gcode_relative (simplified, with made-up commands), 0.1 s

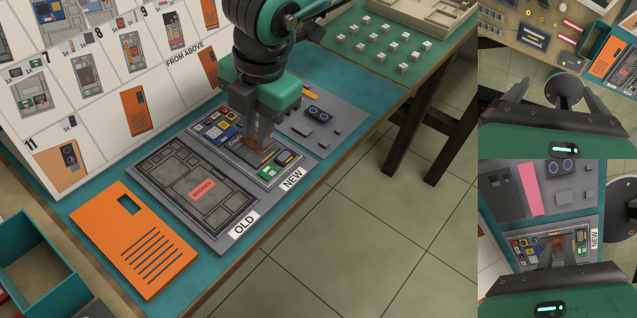R 482 -242 37, -1 0 -100, -97 24 1, 20. L 499 183 234, 0 0 -100, 0 -100 0, 110. Camera 306 128 467, 31 -56 -77, -87 -49 1

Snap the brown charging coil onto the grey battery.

T1 G91 G1 X-0.5 Y-0.5 Z-2.2
